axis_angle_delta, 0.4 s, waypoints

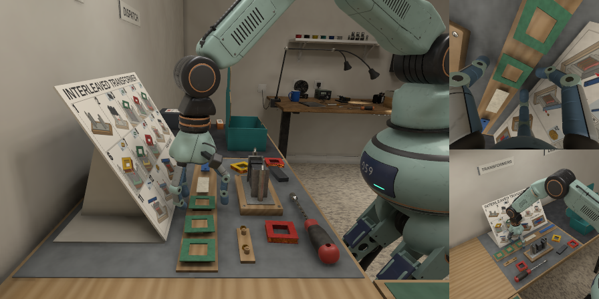R 567 124 27, 4 -1 -100, 99 -10 4, 71, tips 0 -70 147, 26 15 146, -26 15 146. Base. Camera 575 658 311, -13 -94 -31, -99 13 3

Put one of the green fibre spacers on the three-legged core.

position: 0.0 0.0 -0.4; rotation: -0.69 -0.69 0.21 0.4; gripper: 6.4; thumb: 0.0 1.0 0.1; index: -0.3 -0.2 0.1; middle: 0.3 -0.2 0.1
base: -0.1 -0.1 0.0
